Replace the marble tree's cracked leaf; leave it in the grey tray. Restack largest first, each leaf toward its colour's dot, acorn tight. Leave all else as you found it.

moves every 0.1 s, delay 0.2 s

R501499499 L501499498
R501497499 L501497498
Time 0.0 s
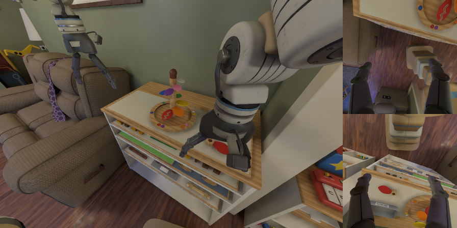C539 R526566288500600500403500525126t500426646i500574647e574487261 L433541348500600500597500475126t500575646i500426647e432483292 E514539

R501493498e500500505 L501493498e499495501
R500487498e501496508 L500487497e501488500
R500482498e501491509 L501481498e501483500
R501477498e500487507 L501477498e497480500
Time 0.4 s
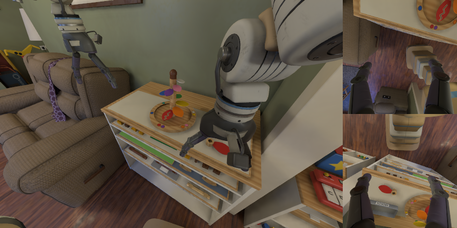C539 R526565289500600500403500525126t500426646i500574647e575488262 L433541348500600500597500475126t500575646i500426647e432483291 E514539

R501473498e499484504 L500473498e498478498
R501472499e498482503 L500471498e499476497
R501474498e498481503 L501473498e500478499
R501477498e499482504 L501476498500500500500e499480502
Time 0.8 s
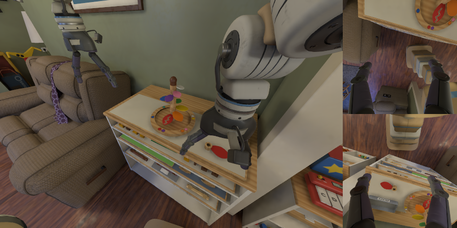C539 R526564289500600500403500525126t500426646i500574647e575490265 L433540349500600501597500475126t500575646i500426647e432482291 E514539

R500476499e499482503 L501474498e498479501
R500476499e499482503 L501474498e498479501
R501477498e499481502 L501474497500500500500e498479501
R501476498e499479501 L501474497e498478500
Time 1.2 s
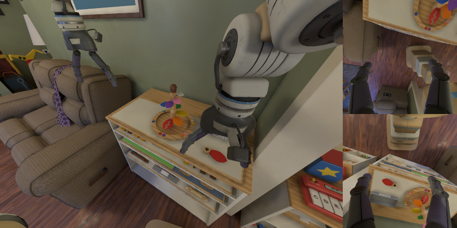C539 R526564290500600500403500525126t500426646i500574647e575492267 L433540349500600501597500475126t500575646i500426647e432482291 E514539

R501475498e499478500 L500474498e498478501
R501476498e499478500 L500474498500500500500e498479501
R501477499e499478500 L501475498e498479501
R501475499e499477499 L501473497e499478500
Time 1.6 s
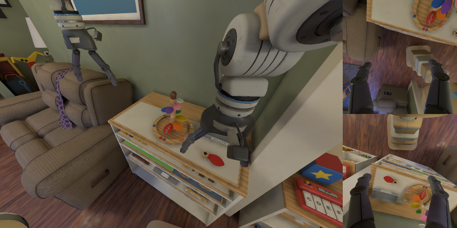C539 R526564291500600500403500525126t500426646i500574647e575493268 L433539350500600502597500475126t500575646i500426647e432482291 E514539

R501476498e499478500 L501475497e499479501
R501476498e500478500 L501475497e498479502
R501479498e500480501 L501478498e498482504
R501484498e501482503 L501482498e499484506
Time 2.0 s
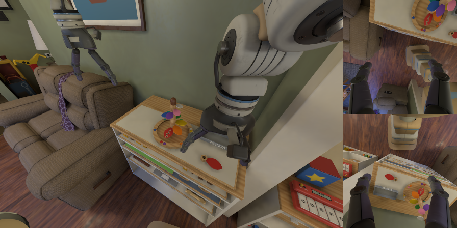C539 R526565291500600500403500525126t500426646i500574647e575494268 L433539349500600502597500475126t500575646i500426647e432483291 E514539

R501488499e500488502 L501487498e500489505
L501494498
hold
hold
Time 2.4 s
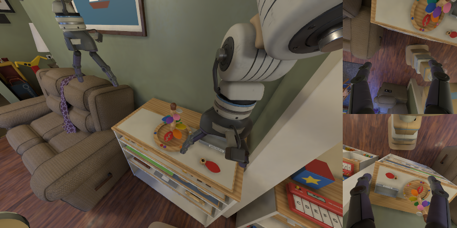C539 R526566291500600500403500525126t500426646i500574647e575494268 L433540350500600501597500475126t500575646i500426647e432483292 E514539

hold
hold
E499501
E485510
E463526
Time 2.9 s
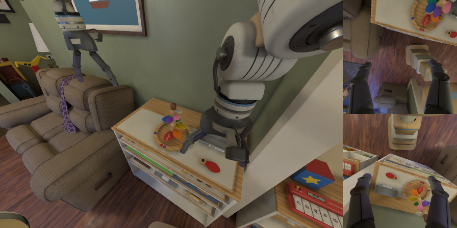C539 R526566291500600500403500525126t500426646i500574647e575494268 L433540350500600501597500475126t500575646i500426647e432483292 E514539

E445539
E444540
E462527
hold
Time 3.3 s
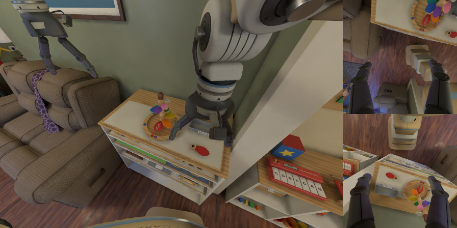C547 R513563297500600500400500504126t500426646i500574647e565491285 L410537335500600501600500496126t500575646i500426647e421480278 E502547

hold
hold
hold
hold
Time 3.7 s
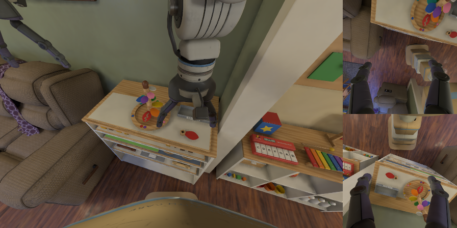C549 R510562298500600500400500500126t500426646i500574647e563490288 L406536331500600501600500500126t500575646i500426647e419479275 E500549

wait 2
L501500498
L499502497499501501500
L497506496497501502500
L494509495496501504500
L491512495495502505500
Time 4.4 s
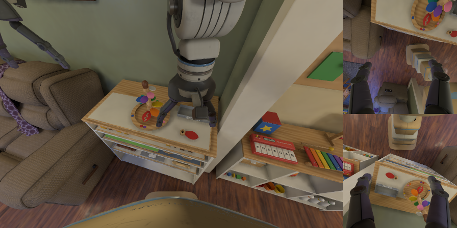C549 R510562298500600500400500500126t500426646i500574647e563490288 L405538331499600499600501499126t500575646i500426647e419480276 E500549

L490514494493503506500
L488517492491503506500
R501499498 L485519490489504507500e504513515
L483520488488505508500
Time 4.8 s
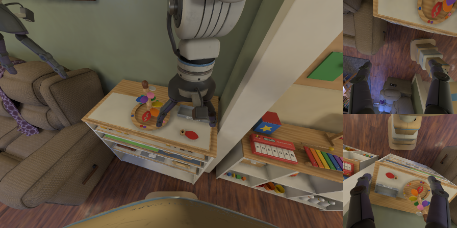C549 R510562298500600500400500500126t500426646i500574647e563490288 L399544329491599489599509495126t500575646i500426647e420484281 E500549

L482520486486505509500
L480521485484506510500
L479520483483507510500e509523520
L478519481481508511500e512525520
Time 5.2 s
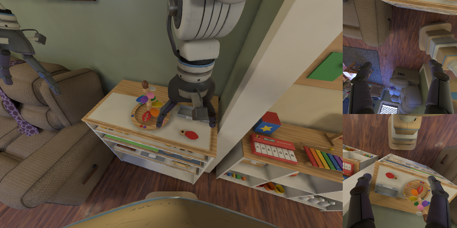C549 R510563298500600500400500500126t500426646i500574647e563490288 L391554324477593471597519485126t500575646i500426647e422491288 E500549

L478517479479509511500e511529520
L478515478477509511500e510532520
L479512478475509511500e510534519
L480509479472510511500e511537518
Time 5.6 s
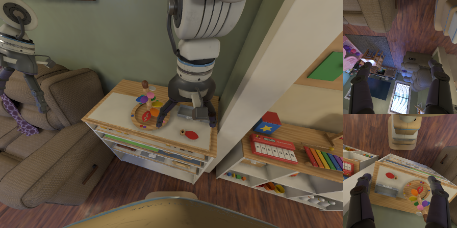C549 R510562298500600500400500500126t500426646i500574647e563490287 L380561315460576449591525466126t500575646i500426647e427502296 E500549

L482506480470511510500e513542517
L485502482469511510500e513544514
L489499485468510509500e512544511
L492496488465510509500e515548508
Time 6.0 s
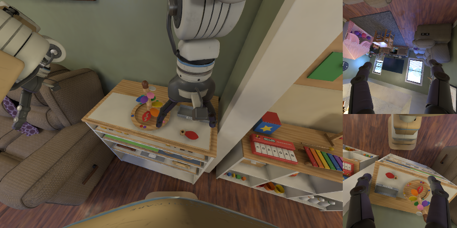C549 R510562297500600500400500500126t500426646i500574647e563490287 L371563307442542431580518443126t500575646i500426647e433519303 E500549

L496491493463509510500e517550504
L501483500464508513500e518549500
L505474505470507516500e516543497
L507464508483506519500e513530496
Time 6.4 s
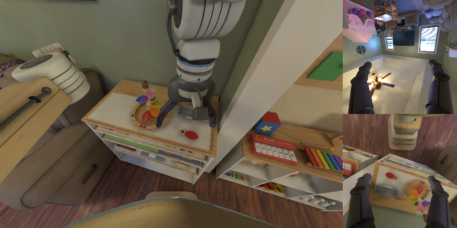C549 R510562297500600500400500500126t500426646i500574647e563490287 L369558305430494429571495430126t500575646i500426647e440539305 E500549

L506456509497506522500e509517496
L505449507511508525500e507506498
L504447505519511527500e504502499
L506450503522513529500e503504499
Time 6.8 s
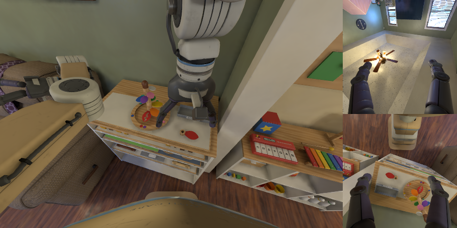C549 R510562297500600500400500500126t500426646i500574647e563490287 L371541310430467436564510424126t500575646i500426647e444548303 E500549

L509455503521515532500e502512497
L514461505517517536500e500524495
L518470508512518540500e497537492
L519478512509523545500e488550486
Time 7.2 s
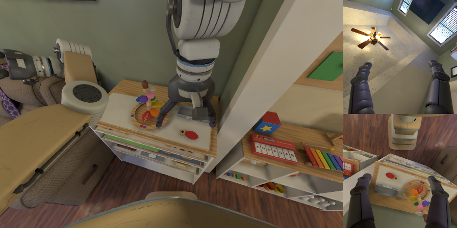C549 R510563297500600500400500500126t500426646i500574647e563490287 L374522313435454439532556424126t500575646i500426647e445553302 E500549

L516482515508528548500e479554482
L512482517506531545500e474548481
L512480516504532540500e472538481
L518477516501533537500e470531481
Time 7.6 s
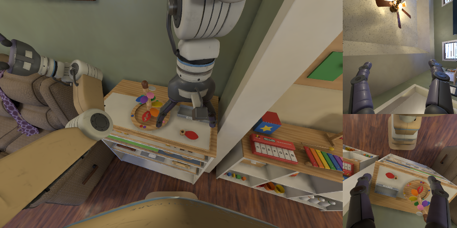C549 R510562297500600500400500500126t500426646i500574647e563490287 L381513320455425452462565434126t500575646i500426647e439573296 E500549

L527477515497533536500e469527481
L538480514494533538500e466525479
L547485508491530540500e460522477
L554490498488524545500e446517473
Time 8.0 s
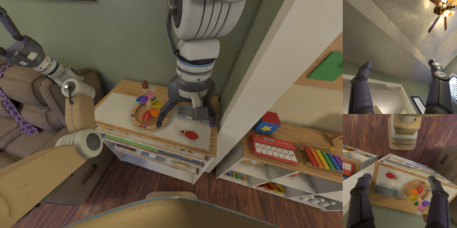C549 R510563298500600500400500500126t500426646i500574647e563490287 L393504328481407470411529466126t500575646i500426647e427585288 E500549

L550494486488513546500e433508470
L537496476492501543500e427496470
L525495470498491538500
L520494470503487534500
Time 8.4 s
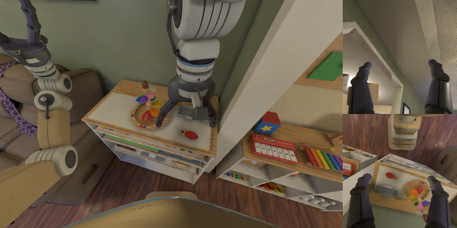C549 R510562298500600500400500500126t500426646i500574647e563490287 L414501325535408484407467487126t500575646i500426647e403589276 E500549

L522496471505488534500
L525502473504490533500
L529508475503492533500
L533515480499495533500e458450471
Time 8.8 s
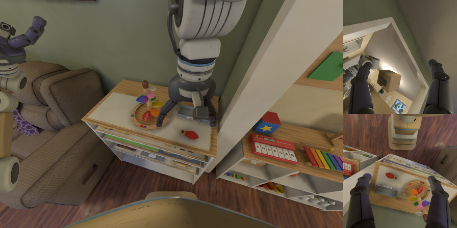C549 R511562298500600500400500500126t500426646i500574647e564490288 L425502314576436490436429471126t500575646i500426647e378577263 E500549

L540526488489499535500e465445476
L540534501476502531500e479453488
L534535511468502524500e490464502
L528532515466500518500e497476509
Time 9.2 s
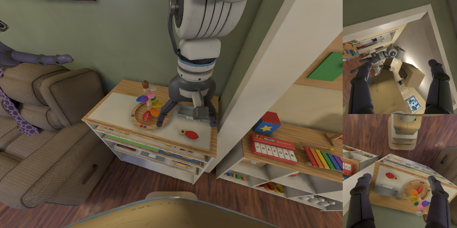C549 R511562298500600500400500500126t500426646i500574647e564490288 L441514311597477498477404485126t500575646i500426647e364557255 E500549

L523531516466498515500e500482511
L520532515466496515500e501482513
L516533513468495515500e503484511
L511534511470493515500e502483509
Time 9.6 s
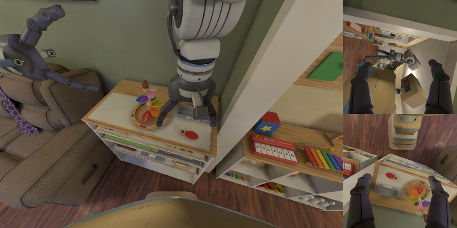C549 R511562298500600500400500500126t500426646i500574647e564490288 L451530318600502505500406534126t500575646i500426647e364548258 E500549

L506534509472491515500e501483507
L501535508473489516500e501483506
L497534507475488515500e501484505
L492533506476487515500e502484504
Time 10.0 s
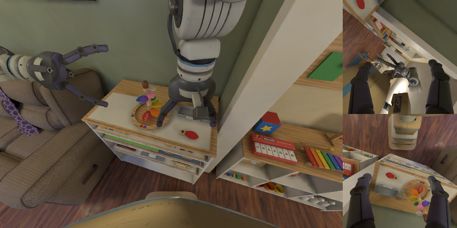C549 R511563298500600500400500500126t500426646i500574647e563490288 L453546323596526511511430570126t500575646i500426647e364542261 E500549

L488531505478486514500e501484502
L485530504480485514500e501484501
L483528502482485513500e501487501
L481525501483486513500e501486502
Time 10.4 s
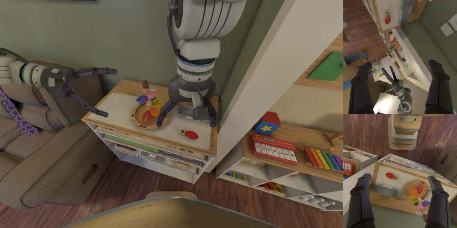C549 R511562298500600500400500500126t500426646i500574647e564490288 L447561326586549517505459591126t500575646i500426647e364535261 E500549

L479523500485486512500e500488500
L478520500487485511500e502489499
L478517498488486510500e501489499
L478516498489487509500e501492500
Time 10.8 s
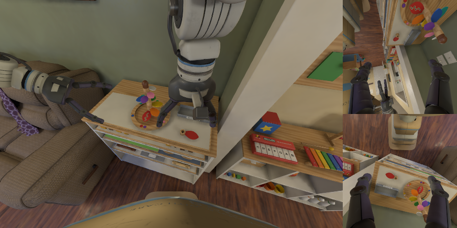C549 R511562298500600500400500500126t500426646i500574647e564490288 L437572327572566521490481598126t500575646i500426647e364530260 E500549

L478514498490487509500e500491499
L479512497491487508500e501492499
L482509496493489507500e501493499
L483509496494490507500e501493499
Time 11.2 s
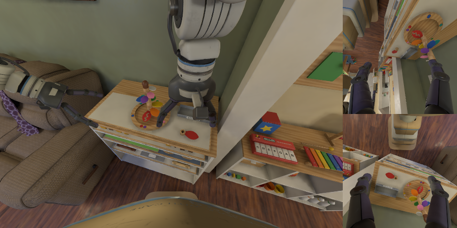C549 R511563298500600500400500500126t500426646i500574647e564490288 L427579326559578523472493596126t500575646i500426647e364527259 E500549

L484507496494491506500e501494500
L486505496495492505500e501496500
L489504497496493504500e499498499
L491503497497494503500e500497499
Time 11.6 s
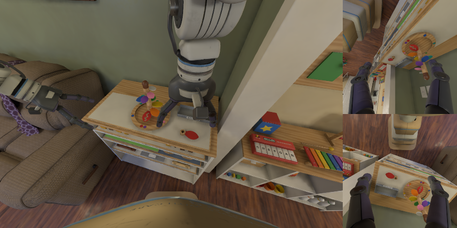C549 R511563298500600500400500500126t500426646i500574647e564490288 L419583325549584523460499592126t500575646i500426647e364525258 E500549

L494501497498496503500
L496500497499498502500
L499499498499499501500
L500499499
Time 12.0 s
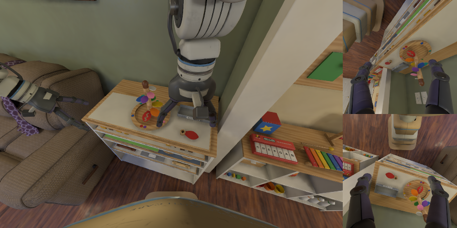C549 R511562298500600500400500500126t500426646i500574647e564490288 L416584324545586523454500589126t500575646i500426647e364524257 E500549

hold
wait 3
L502498498
L503497497
hold
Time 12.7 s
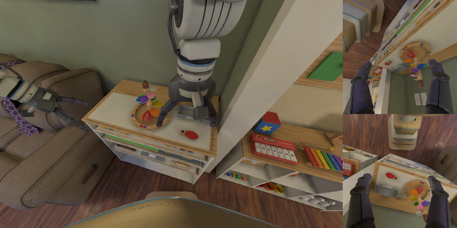C549 R511562298500600500400500500126t500426646i500574647e564490288 L416585324544587523454501589126t500575646i500426647e364524257 E500549

hold
hold
B501502500
B504508502
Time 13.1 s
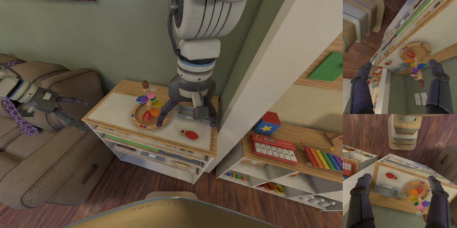C549 R511562298500600500400500500126t500426646i500574647e564490288 L416584324544587523454500589126t500575646i500426647e364524257 E500549

B509518504
B515528505
B519536507
L498499500 B523545509
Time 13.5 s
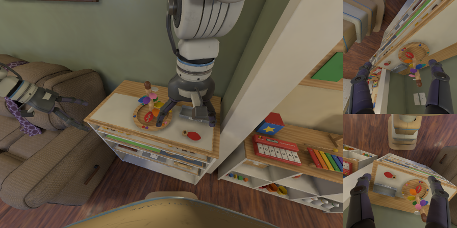C549 R510562298500600500400500500126t500426646i500574647e562490289 L415584324544587523454500589126t500575646i500426647e362524258 E500549

B526552510
B528556511
B530558512
B531560512
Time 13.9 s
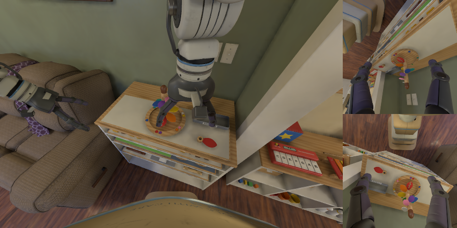C549 R510563298500600500400500500126t500426646i500574647e563490288 L416584324544587523454501589126t500575646i500426647e364524257 E500549

B531560512
B529557511
B528554511
B524547509
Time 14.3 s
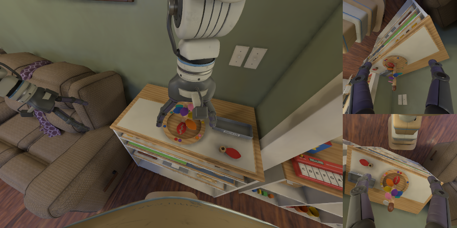C549 R511562298500600500400500500126t500426646i500574647e564490288 L416584324545587523454501589126t500575646i500426647e364524257 E500549

B521540508
B516532506
B512523505
B506512502
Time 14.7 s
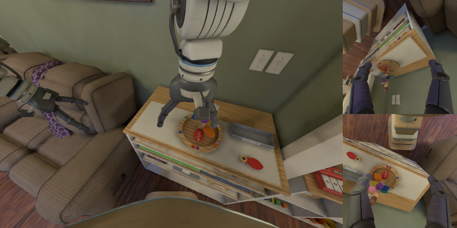C549 R511562297500600500400500500126t500426646i500574647e565490287 L417584324545587523454501589126t500575646i500426647e365524257 E500549

hold
hold
hold
hold
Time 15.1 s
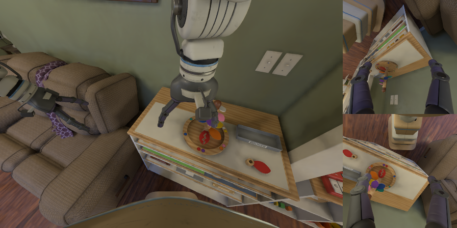C549 R511562297500600500400500500126t500426646i500574647e565490288 L417584324544587523454500589126t500575646i500426647e364523257 E500549

hold
R506501506500509500500t500512500i500488500e504497498 L510504500t500488500i500512500
R515503513500520500500e511494496 L526509499
R526505523500533500500t500511499i500489499e516492494 L544516500t500489500i500511500
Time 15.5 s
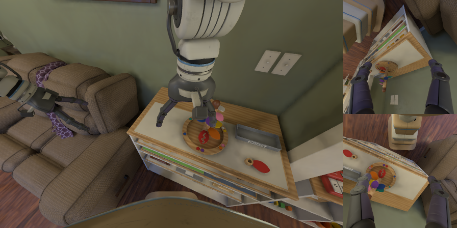C549 R512563299500600500400501505126t500428647i500571647e565490287 L418585324545587523453501589126t500572647i500429647e364524258 E500549

R533508532501545500500t500507499i500490499e517491492 L556523501t500493499i500510499
R535509537501550500500t500506500i500489500e515496497 L561527502t500494500i500511500
R535509539501553500500t500506500i500488500e513502502 L563528501t500495500i500504500
R535509539501554500500t500506500i500488500e512509508 L564528501t500494500i500505500
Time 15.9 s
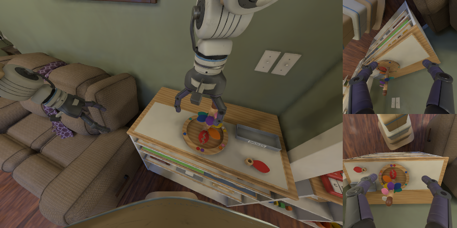C549 R525567314500600499426501568094t500443646i500554647e571487285 L441596325544587522454501589095t500557646i500446647e370523270 E500549

R536509538501554500500t500507500i500488500e510515512 L563528501t500500501i500505500
R537509538501554500500t500507500i500488500e508518514 L565528501t500491501i500523499
R537510539501554500500t500508500i500488500e504519515 L565529501t500498500i500501500
R535510537501552499500t500508500i500495500 L564528501t500497499
